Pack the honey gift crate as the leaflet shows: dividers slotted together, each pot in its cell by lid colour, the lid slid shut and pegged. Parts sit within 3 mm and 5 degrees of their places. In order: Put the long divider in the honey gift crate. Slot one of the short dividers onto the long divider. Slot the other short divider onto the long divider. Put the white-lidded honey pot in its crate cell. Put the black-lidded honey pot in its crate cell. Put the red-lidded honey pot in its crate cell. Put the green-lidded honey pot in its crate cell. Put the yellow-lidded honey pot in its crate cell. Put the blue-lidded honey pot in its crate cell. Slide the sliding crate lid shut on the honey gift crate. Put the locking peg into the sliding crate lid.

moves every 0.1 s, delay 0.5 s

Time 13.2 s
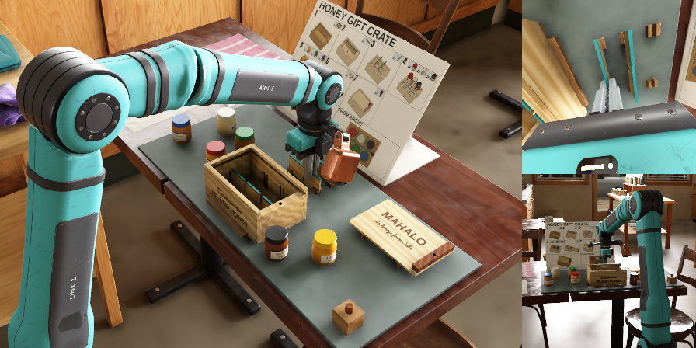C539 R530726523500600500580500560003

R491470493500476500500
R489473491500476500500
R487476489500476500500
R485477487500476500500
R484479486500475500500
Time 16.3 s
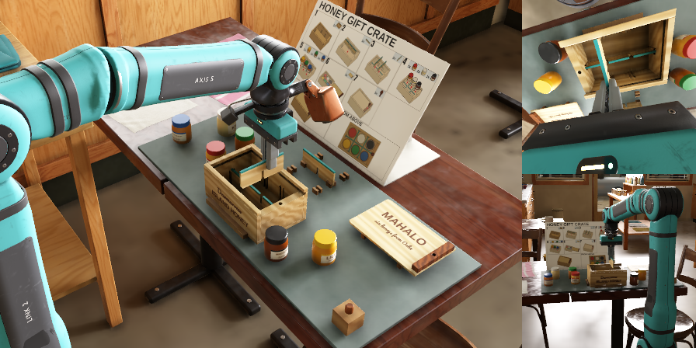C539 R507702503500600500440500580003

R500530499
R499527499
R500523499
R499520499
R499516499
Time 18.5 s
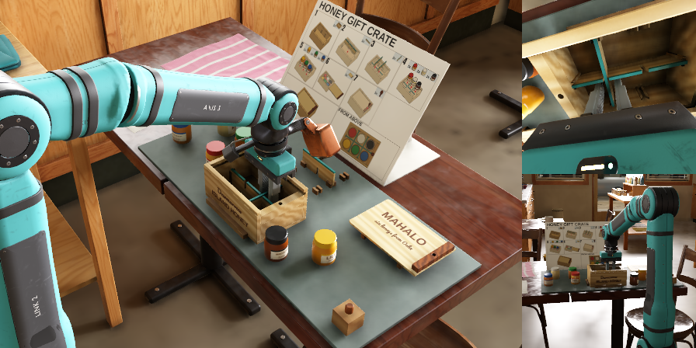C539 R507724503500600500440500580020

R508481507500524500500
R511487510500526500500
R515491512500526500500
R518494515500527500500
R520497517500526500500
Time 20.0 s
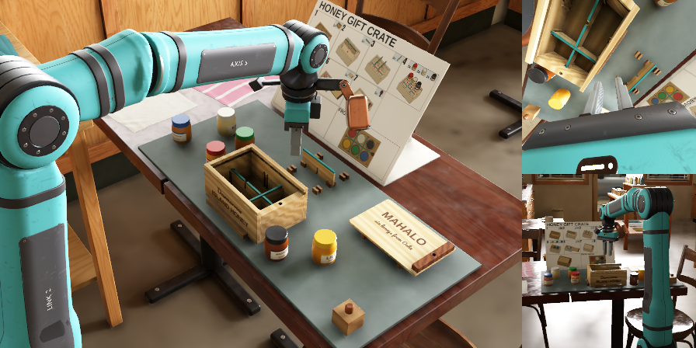C539 R523701516500600500515500599023

R518518515500526499500
R514519513500526499500
R510519510500525499500
R507518506500523500500
R504514503500519500500
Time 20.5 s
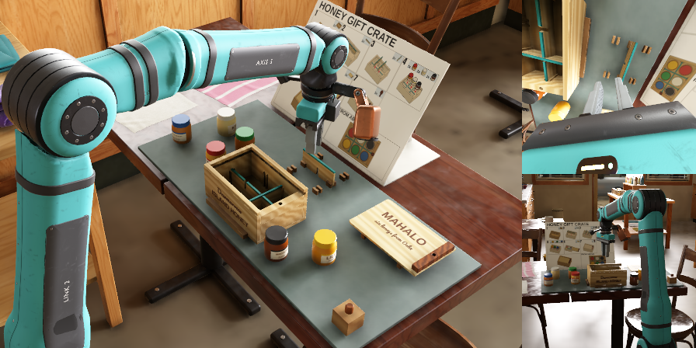C539 R532706524499600500546500589023

hold
hold
R499500500
hold
hold
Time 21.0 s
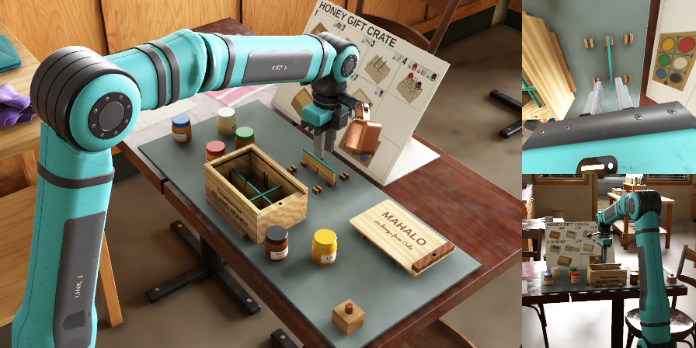C539 R538715529500600500575500566023

hold
R499511500
R499522499
R499528499
R499525500
R499515500
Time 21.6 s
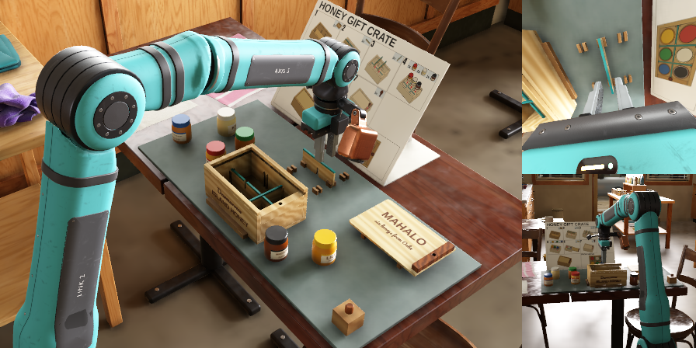C539 R538716529500600500580500560023

hold
hold
R499499499500500500477
hold
hold
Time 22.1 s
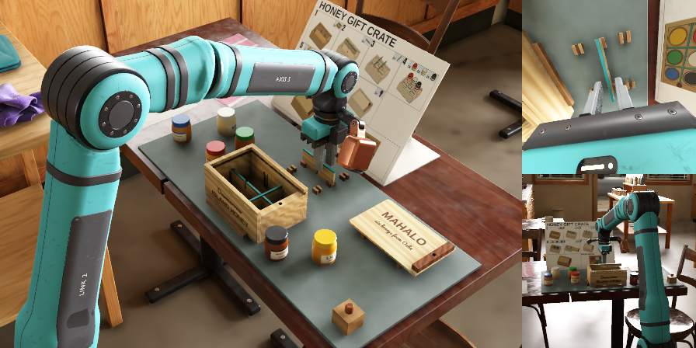C539 R538724529500600500580500560023

hold
hold
hold
R499486500
R499473500500499500500
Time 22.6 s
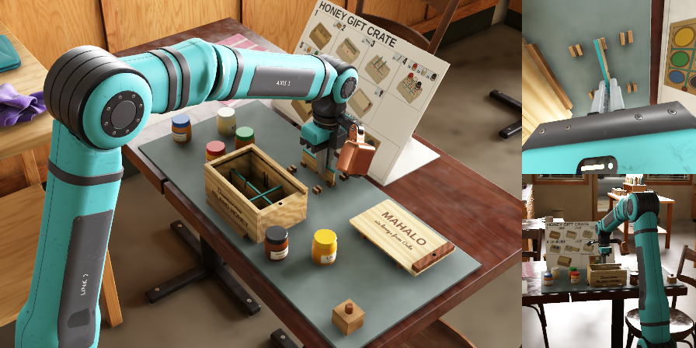C539 R538726529500600500580501560003

R498464499500494500500
R497465498500488500500
R494470497500482500500
R490474496500478500500
R485476495500476500500
R481477493500476500500
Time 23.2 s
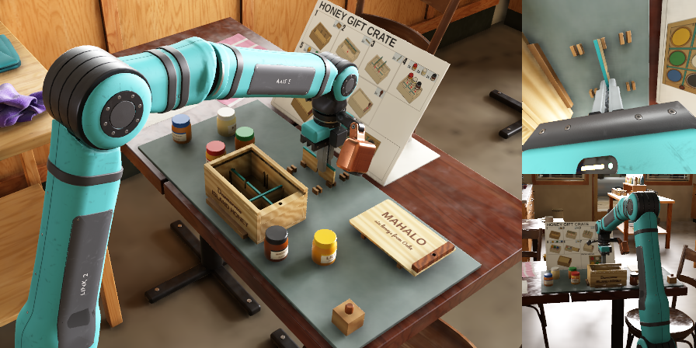C539 R538721529500600500580500560003

R478479492500476500500
R475480490500476500500
R472481489500475500500
R470482488500475500500
R469482488500475500500
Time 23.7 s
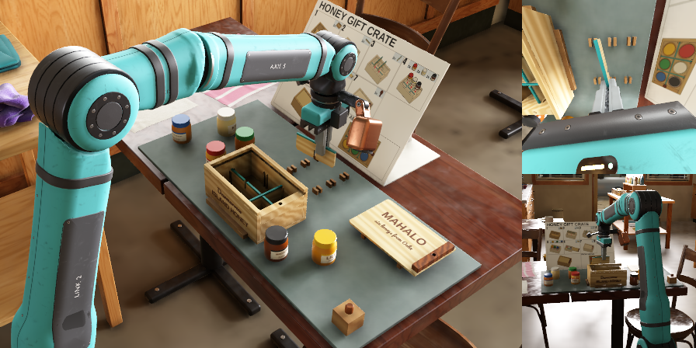C539 R535710528500600500562501579003

R468484488500476500500
R467486488500476500500
R467488488500476501500
R468489487500475501500
R469491487500475501500
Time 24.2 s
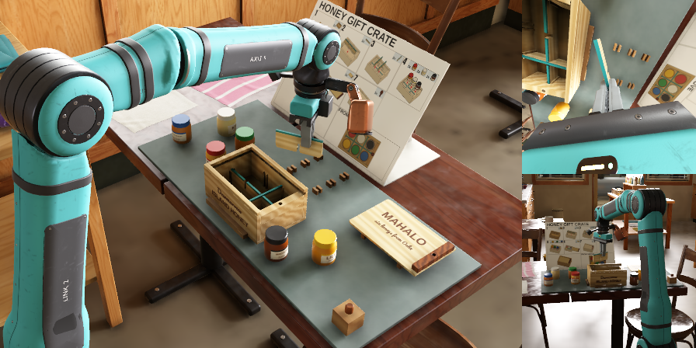C539 R525703524500600499532501595003

R470493488500475500500
R471497489500475500500
R474499490501475500500
R477502491500475500500
R481505492500476500500
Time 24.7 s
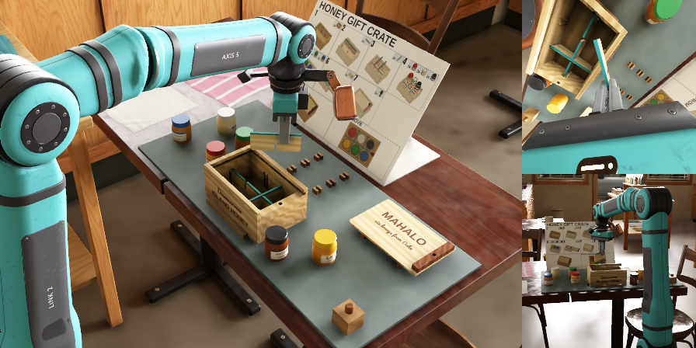C539 R513698520500600499499501600003

R484508493500476500500
R489510495500478500500
R493510496501480500500
R496508498501486500500
hold
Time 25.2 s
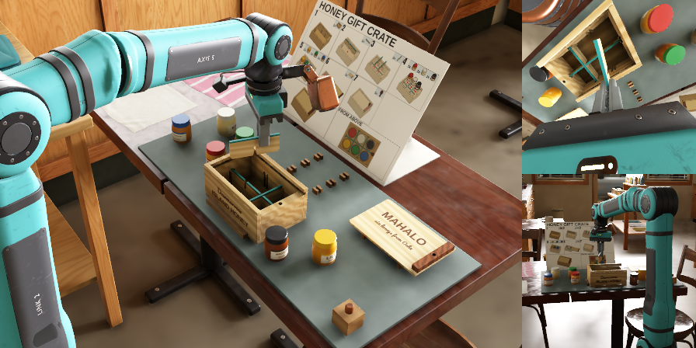C539 R502698516500600499465501594003

R499500499500497500500
R499499499
hold
hold
R499503500
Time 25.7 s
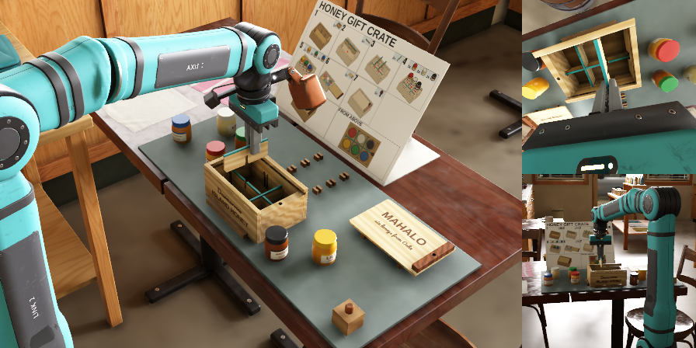C539 R499702514500600499442501582003

R499509500
R499519500
R500527499
R499531499
R500531499
R499530499
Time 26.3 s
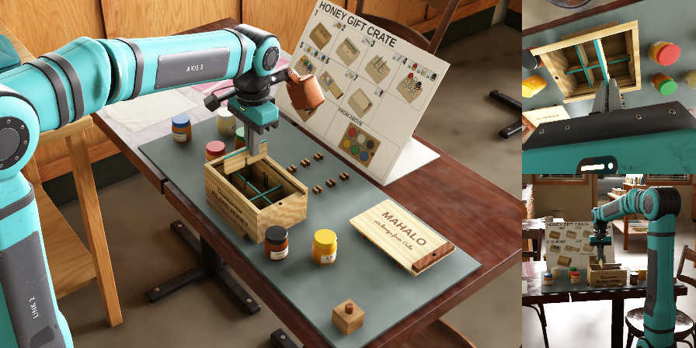C539 R499703514500600499440501580003

R500527500
R499524499
R499520499
R499516499
R499512499
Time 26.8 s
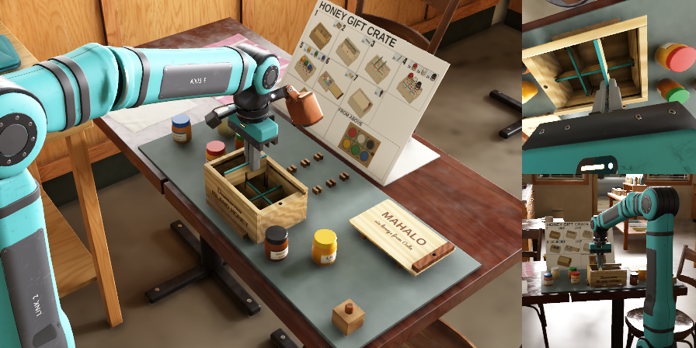C539 R499713514500600499440501580003

hold
R500503500
R500500500
hold
hold
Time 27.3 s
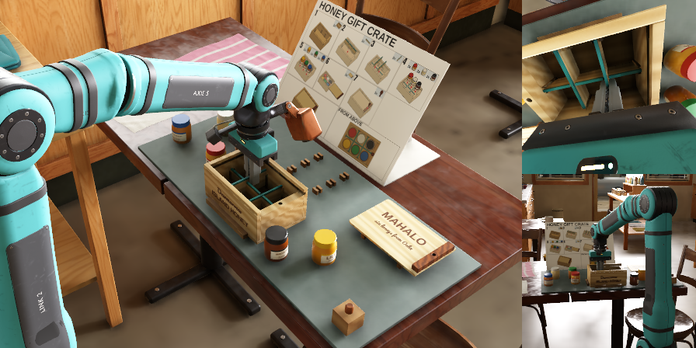C539 R498723514500600499440501580003

R499499499
hold
hold
hold
R500499500500500500517
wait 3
R499493499
R499480499
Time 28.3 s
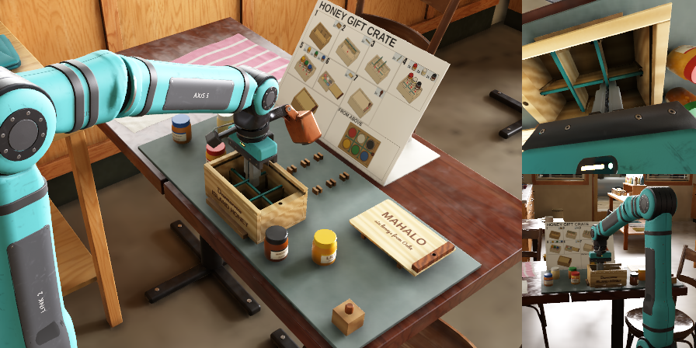C539 R498724514500600499440501580003

R500463499
R500447499
R499438502
R496436510
R493444523500500500514
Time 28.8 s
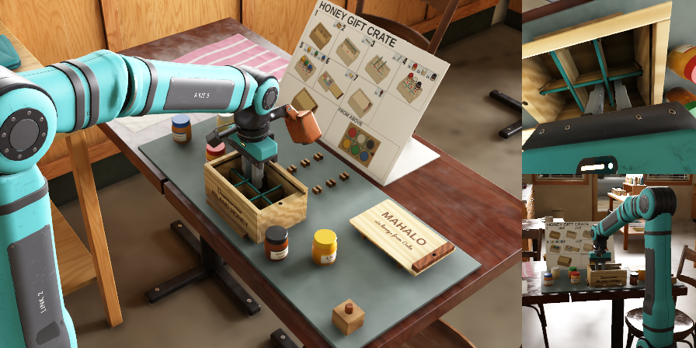C539 R499724515500600499440501580020

R488460540
R483478555500500500522
R481493564
R479502567500500501509
R479507567
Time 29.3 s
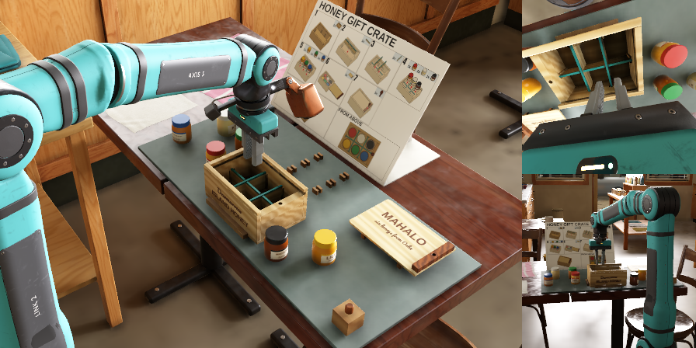C539 R498705515500600500440501580020

R479511567501500501510
R480516567
R480520566501500500504
R481525564
R482528558
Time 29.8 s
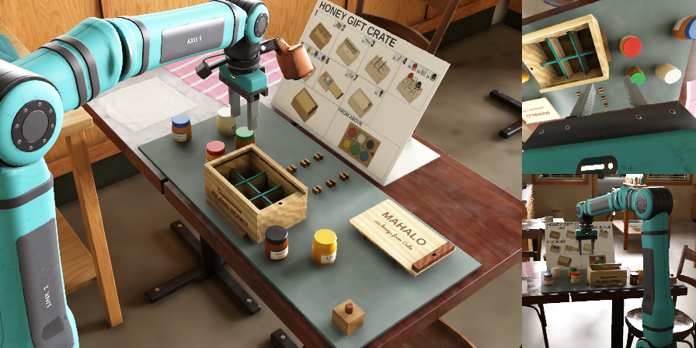C539 R493696535501600499440501580052

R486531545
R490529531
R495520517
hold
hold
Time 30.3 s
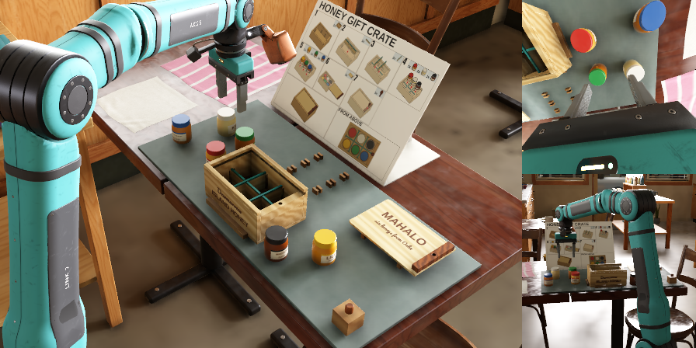C539 R485702562500600499440501580066

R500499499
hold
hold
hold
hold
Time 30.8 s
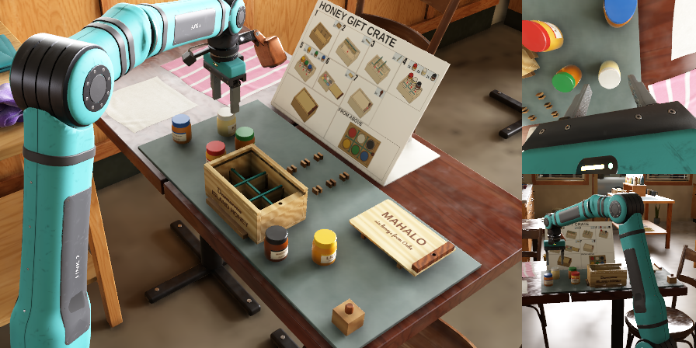C539 R482712575500600500440501580066

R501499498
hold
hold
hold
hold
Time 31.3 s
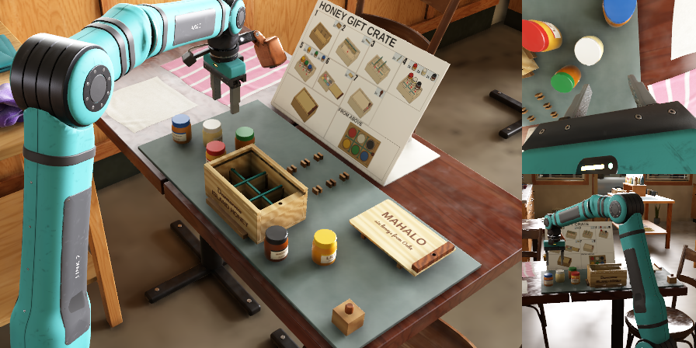C539 R482712575500600500440500580066

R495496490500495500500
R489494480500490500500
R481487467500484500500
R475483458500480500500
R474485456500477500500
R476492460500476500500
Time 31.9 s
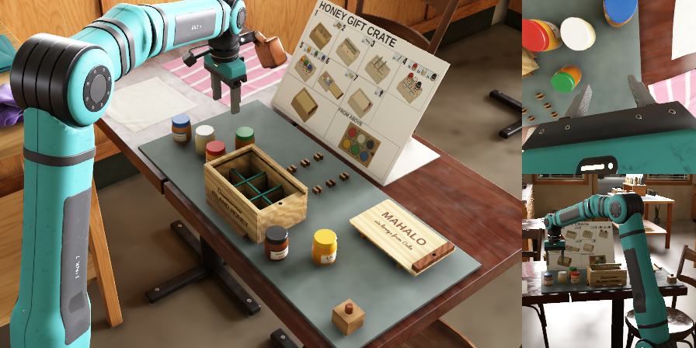C539 R482712574500600500440500580066

R483505470500478500500
R489515481500482501500
R495515489500488501500
R498509495
hold
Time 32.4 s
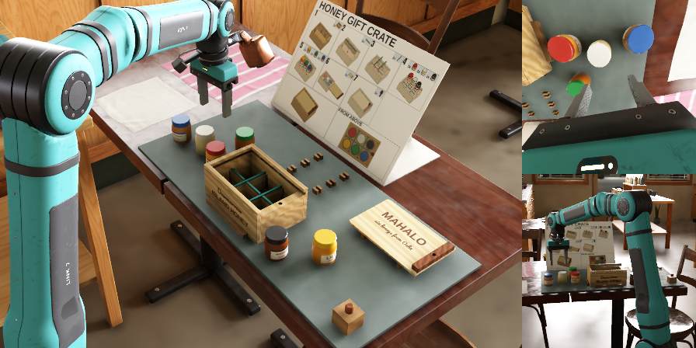C539 R474708561500600500423500564066

hold
hold
R499508499
R499516499
R499520499
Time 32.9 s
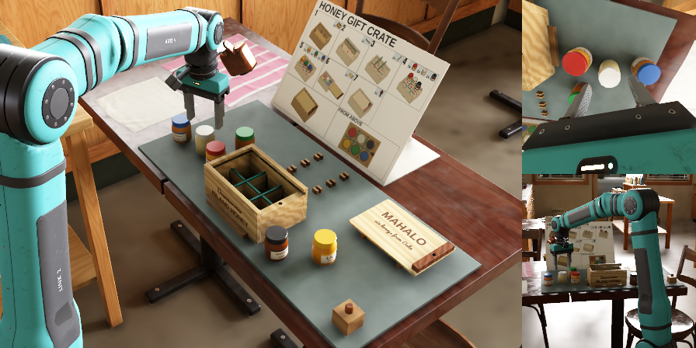C539 R470712555500600500412500547066

R500518499
R500511499
hold
hold
R500499499500500500460
R500499499500500500460
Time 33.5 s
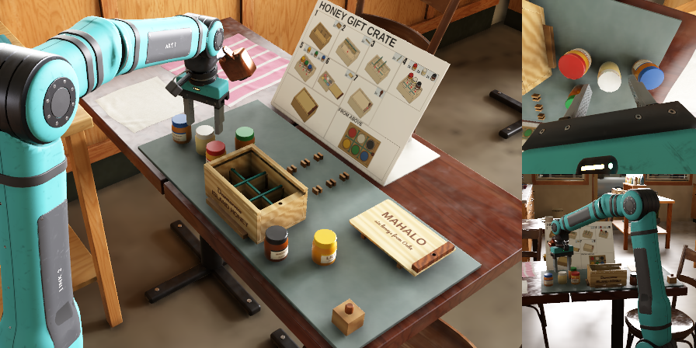C539 R470716555500600500412500547066

R500499499500500500460
R500499499500500500460
R500499499500500500490
R500499499500500500490
R500499499500500500490
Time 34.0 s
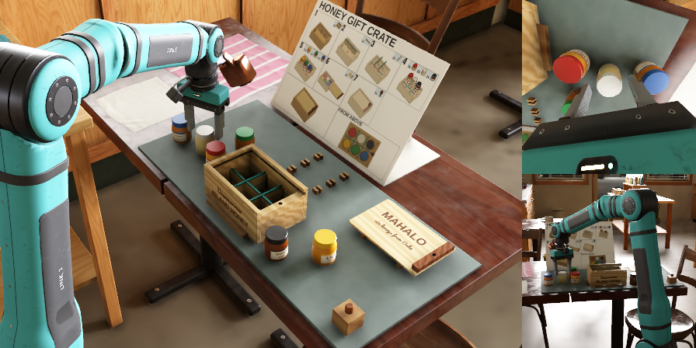C539 R470719555500600500412500547047

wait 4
R500487499
R500473498
R503455496500503500500
R506444490500506500500
R515443480500509500500
R523448469500511500500
R532457459500511500500
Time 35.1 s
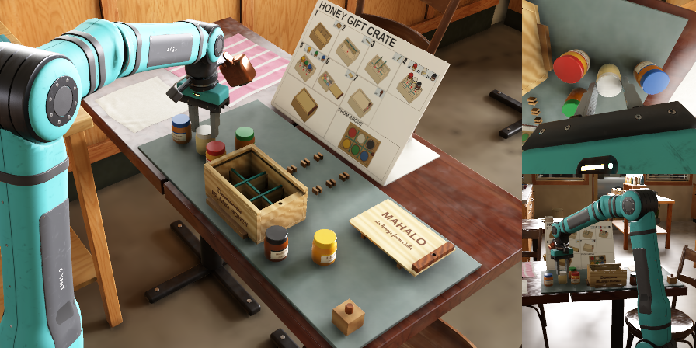C539 R470718555500600500412500547042

R537466452500511500500
R540474449500511500500
R541481447500511499500
R541486445499510499500
R542492444499510499500
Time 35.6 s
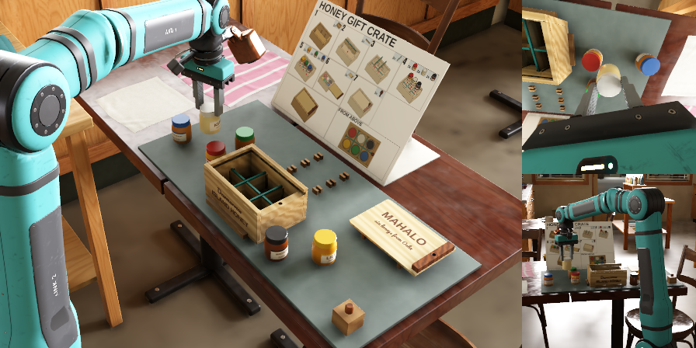C539 R476697547499600500418500557042

R542498445499511500500
R541505447500512500500
R534514456500513500500
R525519467500512499500
R514517480499509499500
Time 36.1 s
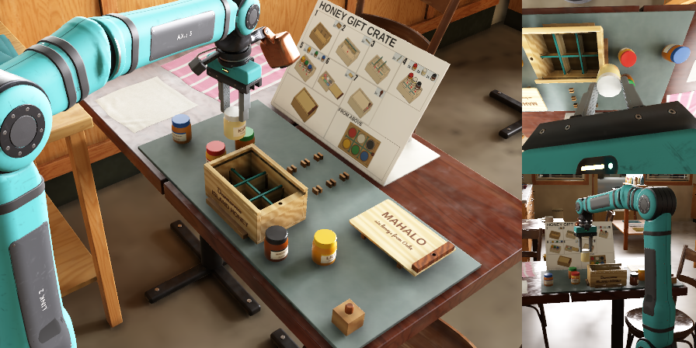C539 R490690529499600500426499567042

hold
hold
hold
hold
hold
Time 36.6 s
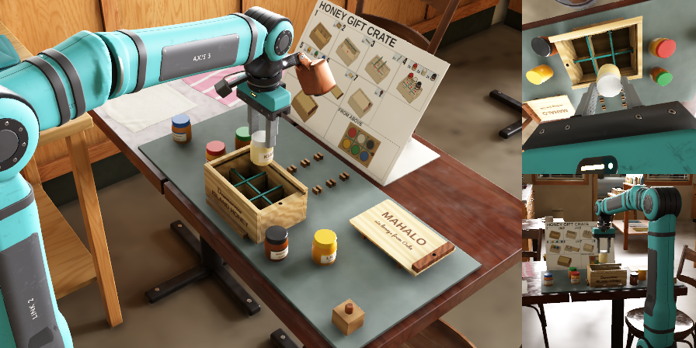C539 R504694511499600500439499579042

hold
R499499500
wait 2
R498503500
R498509500
R498520500
R499530500
R500537500
R499539499
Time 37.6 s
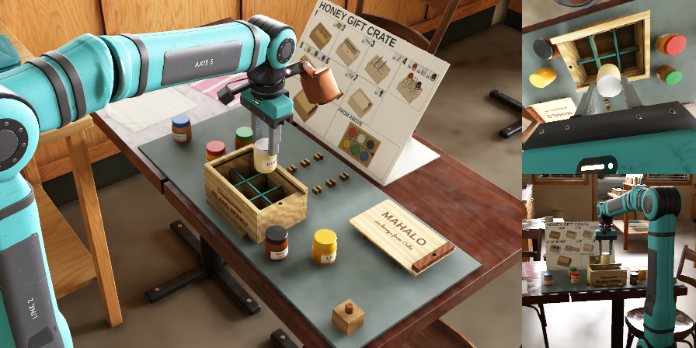C539 R505696510500600500440500580042

R499535499
R499530499
R499523499
R500516500
hold
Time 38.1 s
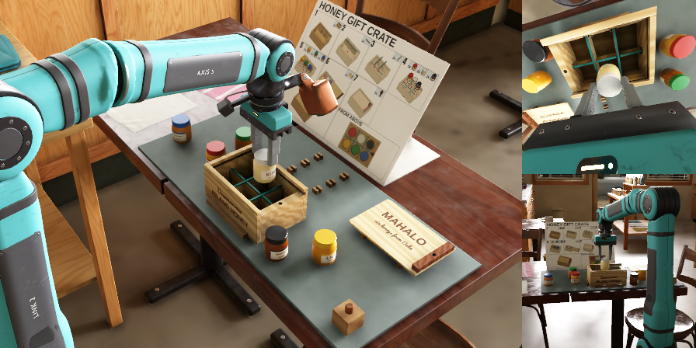C539 R505706511499600500440500580042

R499503499
R499500499
hold
hold
R499500499500500500510
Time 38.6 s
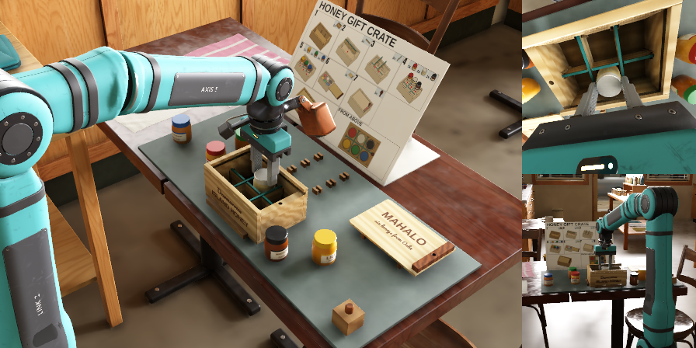C539 R505716510499600500440500580042

R499500499500500500508
hold
hold
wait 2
R500496500
R500484500
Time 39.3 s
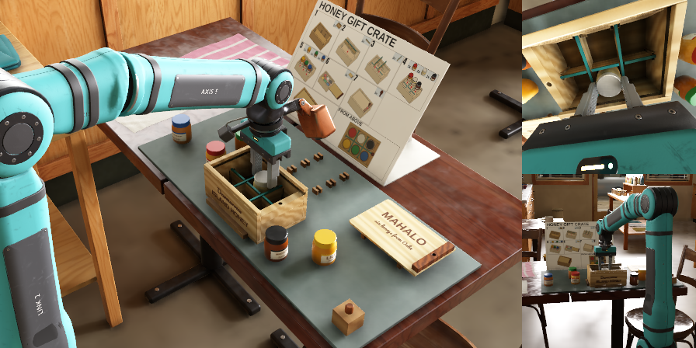C539 R505717510500600500440500580042

R500469500
R499453499500501500500
R499444499500504500500
R499449496500510500500
R500459492500517500503
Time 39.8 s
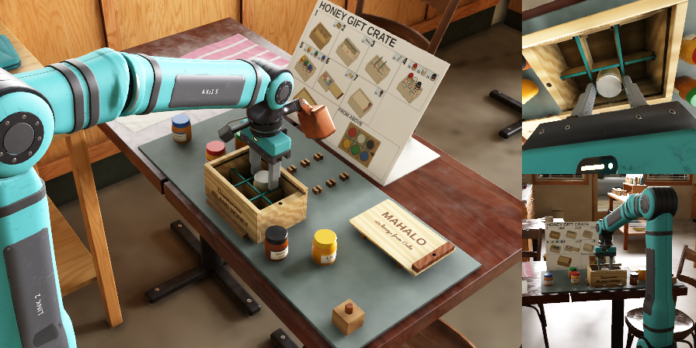C539 R505717510500600500440500580050

R501470485500522500500
R502477479500524500504
R503481473500525500500
R503484469500525500503
R503488465500525500500
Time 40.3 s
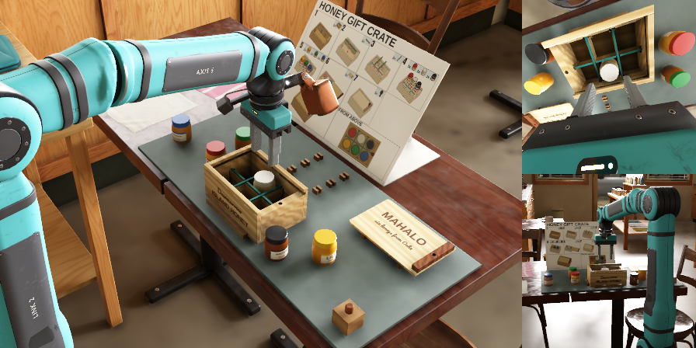C539 R505700510500600500445500583050

R503492462499525500503
R503497460499525500500
R504501458499525500503
R504507459500525499500
R504512460500525499500
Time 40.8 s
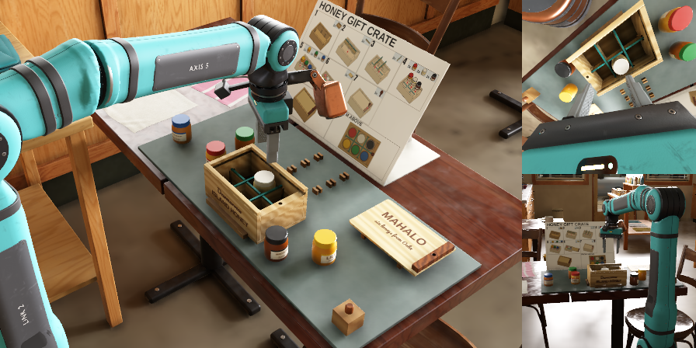C539 R506691500499600500478499598058

R503518463499525499500
R503524466499524500500
R502531471499524500500
R502538476500524500500
R501541482500523500500
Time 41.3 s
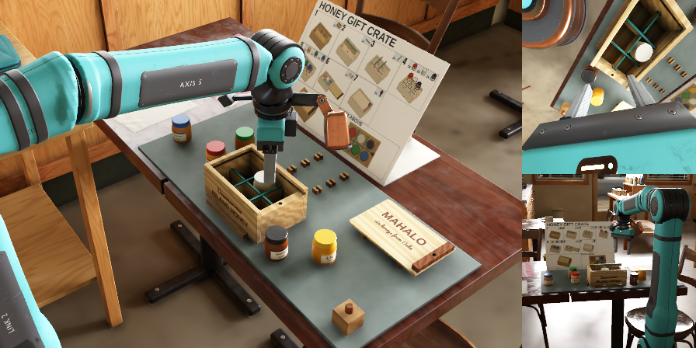C539 R508692484500600501512499599064

R500539488500520500500
R500528493499514500500
hold
R499505499
R499501500500500499500
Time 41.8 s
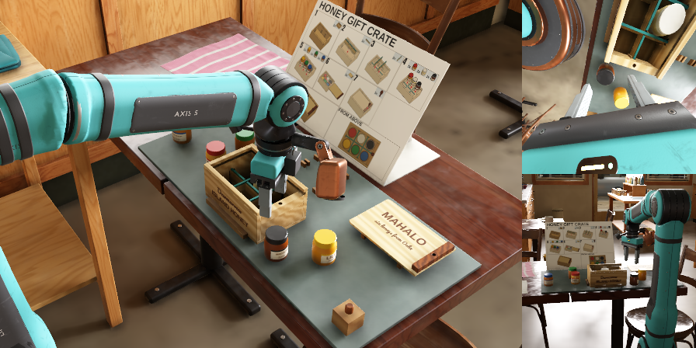C539 R509705473499600500544500590064

hold
R499499500
R499500499
R499507499
R499516499
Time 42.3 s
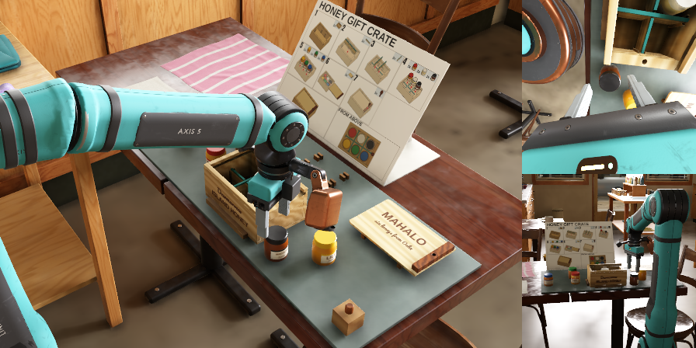C539 R509712471499600500555501584064

R499519500
R499517500
R499511499
hold
hold
R499499500500500500460
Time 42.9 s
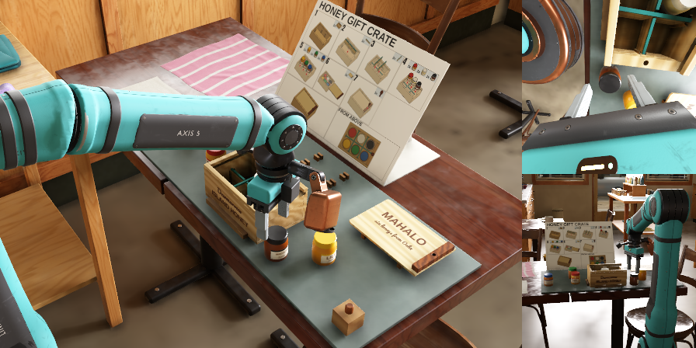C539 R509715471500600500554500584064

R499499500500500500460
R499499500500500500460
R499499500500500500490
R499499500500500500490
R499499500500500500490
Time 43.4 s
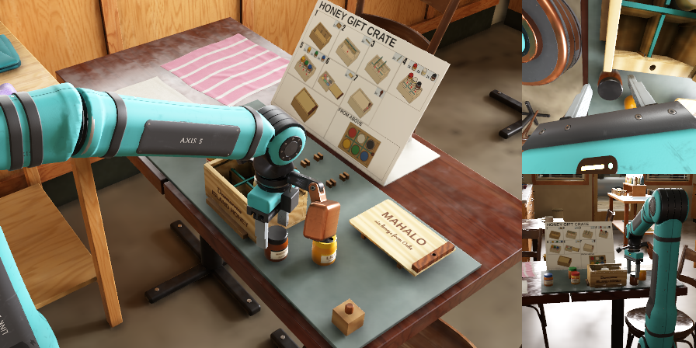C539 R509719471500600500554500584063

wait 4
R500486499
R500471500
R500452501500498500500
R499440504500495500500
R500434511500491500500
R501435521500488500500
